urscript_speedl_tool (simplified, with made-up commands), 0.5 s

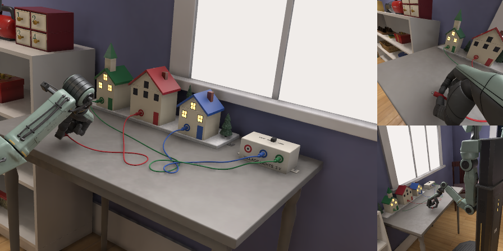R -360 538 1325, -43 90 9, 27 3 96, 0, tips 22 42 128, 25 68 130, 8 52 79, -14 50 70. Base. Camera 1347, 3 33 94, 100 -9 0

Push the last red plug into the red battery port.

speedl(in_tool([-0.028, 0.002, -0.020, -0.05, 0.00, 0.09]), a=5)
rq_move(255)
set_thumb([0.000, 0.000, 0.000])
set_index([0.000, 0.000, 0.000])
set_middle([0.000, 0.002, -0.001])
set_ring([0.000, 0.001, -0.002])
set_base([0.000, 0.000, 0.000])
